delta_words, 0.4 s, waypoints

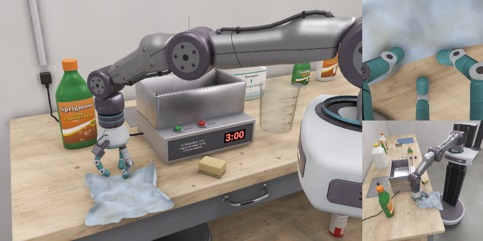R -162 448 721, 2 100 -1, -76 2 65, 38, tips 0 -29 124, 21 12 123, -21 12 123. Camera 461, 0 40 92, 100 1 0

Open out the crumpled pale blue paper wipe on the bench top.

R down 3 near 1 tipaway 0 close 24t500512496i488493495m512493495
